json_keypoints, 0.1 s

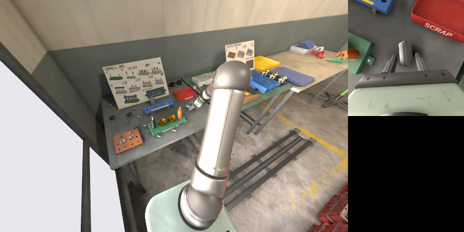R 563 -247 22, 43 30 -85, 59 -81 0, 50. Base. Head -22 46. Camera 7 120 599, 64 -26 -72, -37 -93 0
{"arm": {"points": [512.0, -283.5, 123.8, 542.8, -218.8, 21.5, 583.6, -275.4, 21.8]}, "base": [0.0, 0.0, 0.000], "head": [-0.381, 0.803]}

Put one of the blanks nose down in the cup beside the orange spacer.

{"arm": {"points": [508.1, -287.5, 118.9, 543.3, -218.8, 20.6, 584.1, -275.4, 20.5]}, "base": [0.0, -0.2, 0.000], "head": [-0.379, 0.803]}
